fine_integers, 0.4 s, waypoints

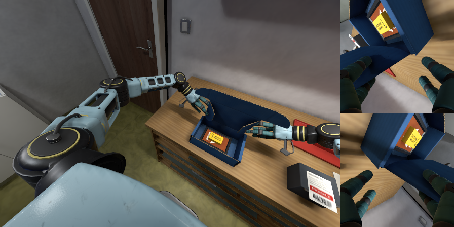R 587 -121 949, 6 79 -61, -54 54 65, 79, tips 19 -46 131, 19 48 131, -19 46 131, -19 -46 131. L 584 124 948, 9 -79 -61, 52 56 -64, 78, tips 19 46 131, 19 -48 131, -19 -46 131, -19 46 131. Base. Camera 119 43 1417, 54 36 -76, 56 -83 0
58650,-12114,94902,-6868,24825,11952,7866,1859,-4643,13053,1857,4842,13128,-1857,4554,13087,-1857,-4600,13099,58360,12441,94840,6466,24884,-11781,7840,1856,4611,13099,1857,-4849,13087,-1857,-4605,13124,-1857,4596,13107,0,0,0

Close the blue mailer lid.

56193,-12185,92867,-6843,24845,11910,7895,1859,-4653,13053,1857,4818,13123,-1857,4731,13181,-1857,-4616,13099,55924,12402,92722,6441,24900,-11752,7875,1857,4538,13052,1857,-4929,13181,-1857,-4623,13124,-1857,4619,13111,6,8,-1
